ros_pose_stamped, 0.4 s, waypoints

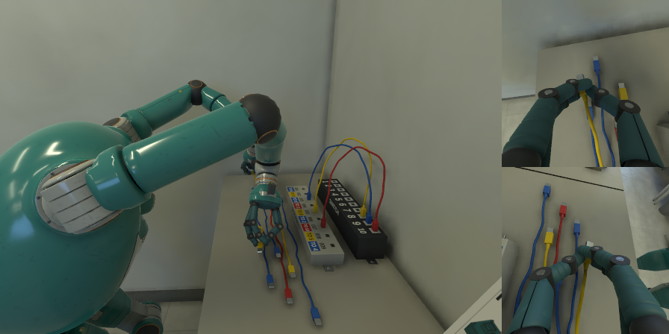R 439 -148 62, -31 -63 -71, -95 21 22, 0, tips 0 -9 144, 12 -3 144, -12 15 147. L 567 308 81, 16 63 -76, 90 -41 -15, 0, tips 0 9 144, 12 2 143, -12 -14 147. Base. Camera 226 -723 479, 29 90 -33, 95 -31 -1
right_pose: {position: {x: 0.4387, y: -0.1484, z: 0.0623}, orientation: {x: 0.609, y: -0.697, z: 0.148, w: 0.350}}
right_gripper: {position: 0.0000}
right_thumb: {thumb_x: 0.0000, thumb_y: -0.0086, thumb_z: 0.1435}
right_index: {index_x: 0.0115, index_y: -0.0032, index_z: 0.1436}
right_middle: {middle_x: -0.0115, middle_y: 0.0147, middle_z: 0.1473}
left_pose: {position: {x: 0.5673, y: 0.3078, z: 0.0805}, orientation: {x: -0.803, y: -0.485, z: -0.248, w: 0.242}}
left_gripper: {position: 0.0000}
left_thumb: {thumb_x: 0.0000, thumb_y: 0.0089, thumb_z: 0.1443}
left_index: {index_x: 0.0115, index_y: 0.0016, index_z: 0.1428}
left_middle: {middle_x: -0.0115, middle_y: -0.0144, middle_z: 0.1471}
base: {forward: 0.0000, left: 0.0000, turn_left: 0.000}

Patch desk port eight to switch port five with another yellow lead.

right_pose: {position: {x: 0.4707, y: -0.1526, z: 0.0808}, orientation: {x: 0.529, y: -0.810, z: 0.142, w: 0.209}}
right_thumb: {thumb_x: 0.0000, thumb_y: 0.0025, thumb_z: 0.1387}
right_index: {index_x: 0.0115, index_y: -0.0089, index_z: 0.1405}
right_middle: {middle_x: -0.0115, middle_y: -0.0012, middle_z: 0.1410}
left_pose: {position: {x: 0.6065, y: 0.2577, z: 0.1235}, orientation: {x: -0.741, y: -0.638, z: -0.187, w: 0.095}}
left_thumb: {thumb_x: 0.0000, thumb_y: -0.0020, thumb_z: 0.1395}
left_index: {index_x: 0.0115, index_y: 0.0042, index_z: 0.1412}
left_middle: {middle_x: -0.0115, middle_y: 0.0041, middle_z: 0.1392}
